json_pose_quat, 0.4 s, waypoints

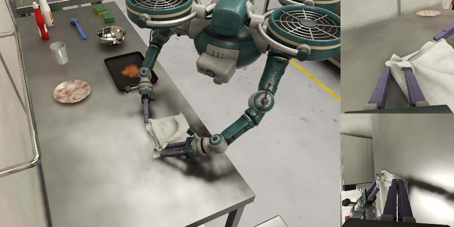R 264 -265 24, 81 38 -44, -40 -19 -90, 2. L 392 -127 23, 12 -88 -45, -99 -14 0, 30. Camera 1094 150 977, -67 -24 -70, -35 93 1
{"right": {"position": [0.264, -0.265, 0.024], "rotation": [0.445, -0.716, 0.457, -0.284], "gripper": 0.002}, "left": {"position": [0.392, -0.127, 0.023], "rotation": [0.344, 0.644, -0.559, 0.393], "gripper": 0.030}}

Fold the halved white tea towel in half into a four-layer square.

{"right": {"gripper": 0.000}, "left": {"position": [0.403, -0.096, 0.031], "rotation": [0.346, 0.642, -0.562, 0.392]}}
